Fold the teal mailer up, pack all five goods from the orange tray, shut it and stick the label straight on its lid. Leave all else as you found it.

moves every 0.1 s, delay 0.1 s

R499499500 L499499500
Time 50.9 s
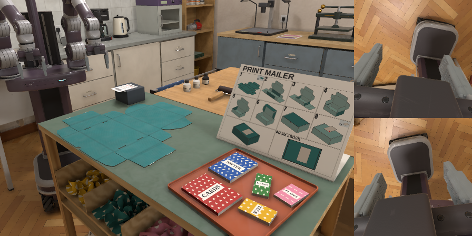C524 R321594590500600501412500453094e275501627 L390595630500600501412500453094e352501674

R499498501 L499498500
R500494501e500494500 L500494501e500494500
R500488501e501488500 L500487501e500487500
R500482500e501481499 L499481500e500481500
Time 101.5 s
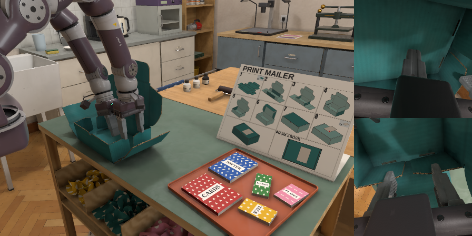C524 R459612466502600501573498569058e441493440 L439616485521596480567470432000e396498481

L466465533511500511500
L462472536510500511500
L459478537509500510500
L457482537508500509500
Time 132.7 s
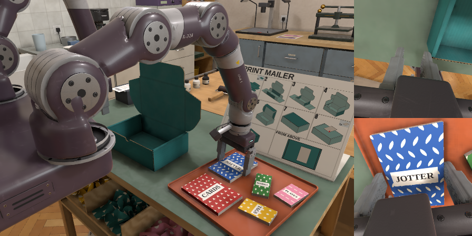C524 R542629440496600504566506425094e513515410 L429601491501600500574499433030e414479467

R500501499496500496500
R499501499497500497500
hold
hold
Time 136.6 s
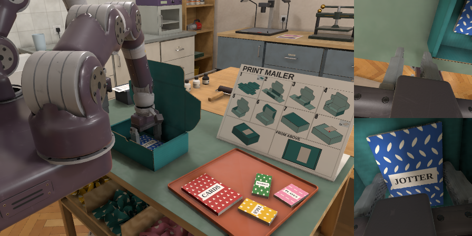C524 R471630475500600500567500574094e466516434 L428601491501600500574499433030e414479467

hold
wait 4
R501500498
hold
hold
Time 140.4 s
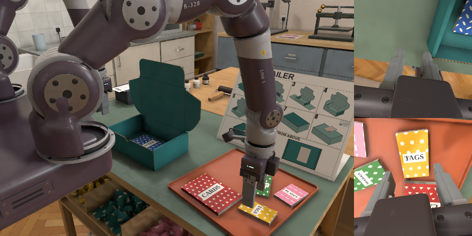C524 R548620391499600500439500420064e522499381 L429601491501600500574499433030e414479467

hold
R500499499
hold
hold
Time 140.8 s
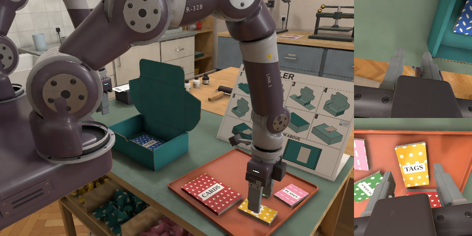C524 R549621389500600500438500421064e522499380 L429601491501600500574499433030e414479467

hold
R499499500
hold
hold
R499499500
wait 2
R498502500
R498507500500501500500
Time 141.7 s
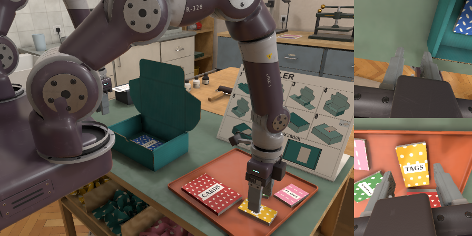C524 R549621389500600500438500421064e522499380 L429601491501600500574499433030e414479467

R498512500
R498514500
R498514500
R498513499
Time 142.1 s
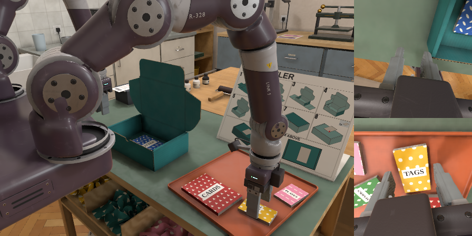C524 R549626390500600500438500422064e524503381 L429601491501600500574499433030e414479467

R499508500
R499504500
R500501500
hold
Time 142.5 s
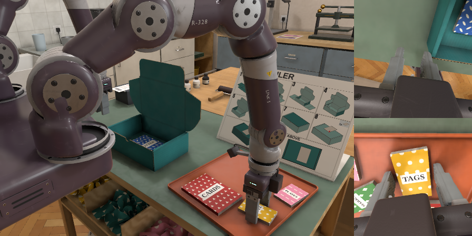C524 R549630390500600500438500422064e525507381 L429601491501600500574499433030e414479467

hold
R499499499500501500479
hold
hold
hold
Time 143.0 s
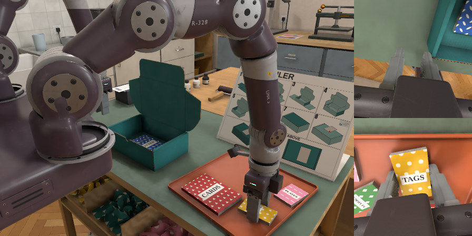C524 R549630390500600500437500422049e525507381 L429601491500600500574499433030e414479467

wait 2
R498492501
R497483502
R491474509
R483469517
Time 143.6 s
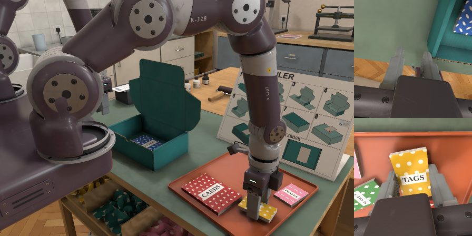C524 R548625390500600500437500422049e522501382 L429601491500600500574500433030e414479467

R474472527
R467478534500501500500
R463484538
R461487540501501501500
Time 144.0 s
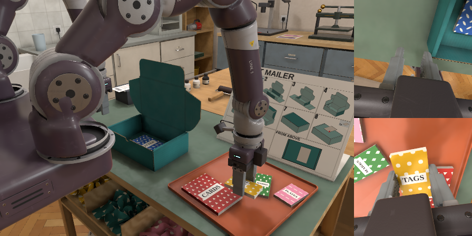C524 R537615402501600499436500423049e512492391 L429601491500600500574499433030e414479467

R461489540
R460489541501501501500
R460489540
R461488540501501501500
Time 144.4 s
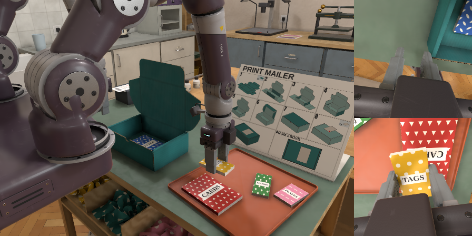C524 R523611416501600499435500424049e503488400 L429601491500600500574499433030e414479467

R460489541
R460491541501501501500
R460493541
R460495541501501501500
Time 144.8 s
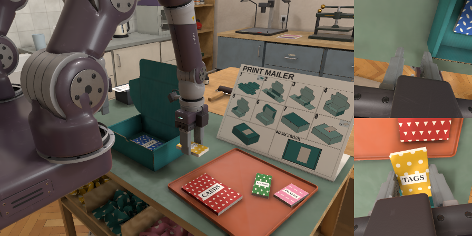C524 R505606435501600499434500425049e487486411 L429601491500600500574499433030e414479467

R460496540
R460498540501501501500
R459499540
R460500540
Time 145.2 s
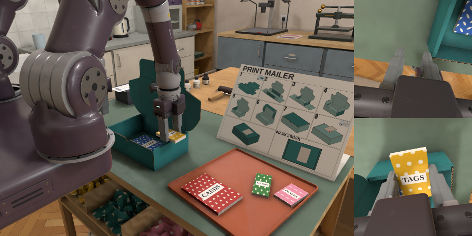C524 R491605450501600499433500425049e478487417 L429601491501600500574499433030e414479467

R461503540
R464509538
R471520533
R480531526
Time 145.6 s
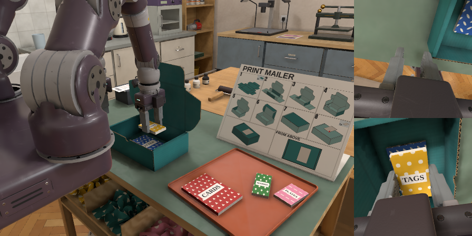C524 R476607466501600499433500425049e468494425 L429601491501600500574499433030e414479467

R490536516
R497536509
R500529503501501500500
R501521500
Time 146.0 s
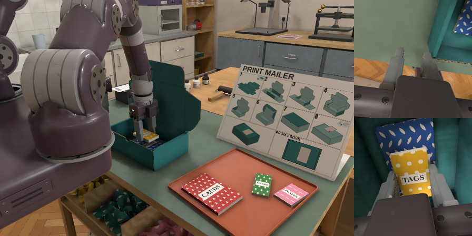C524 R470621474500600499433500425049e465508432 L429601491501600500574499433030e414479467

R501513500
R500507499501500500517
R500502499
hold
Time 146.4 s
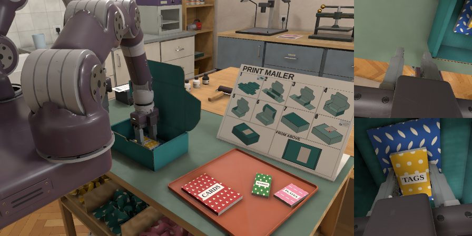C524 R470627475500600500433500426066e465514434 L429601491501600500574499433030e414479467

hold
hold
hold
R500493498 L506499494
R501483498 L514499488500501500500
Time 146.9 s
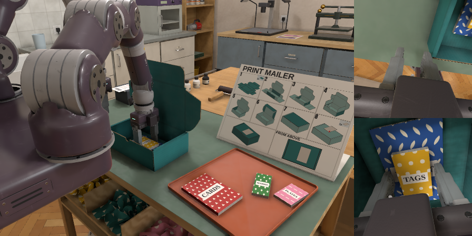C524 R470627475500600500433500426066e465513433 L429601490501600500574499433030e415479467

R502468497 L525500480499501499500
R505458494 L534500474498501498500
R513457488500499500500 L540500470498501498500
R521463480500497500500 L544500468498502498500
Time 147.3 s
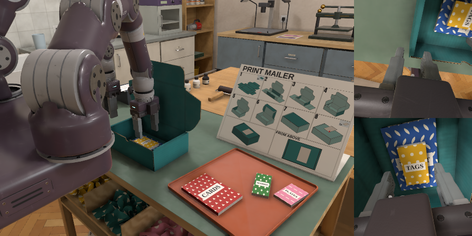C524 R472614474500600501433501426066e465504430 L440601483502600498573498432030e420479463

R529475472500493501500 L545500467497502497500
R535487467500487501500 L545500467497502497500
R538495465501480501500 L545501467497502497500
R538498464502475501486 L545501467498501497522
